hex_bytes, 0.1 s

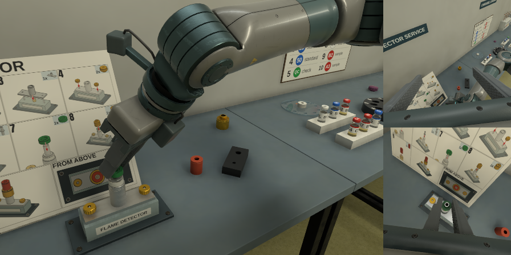R -120 276 391, -50 82 29, 50 0 86, 23. L -97 -188 319, 13 55 82, 99 -6 -12, 128. Camera 402, 1 46 89, 100 -3 0

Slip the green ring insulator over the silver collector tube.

7F6801813800800800FFF800800800800800800000
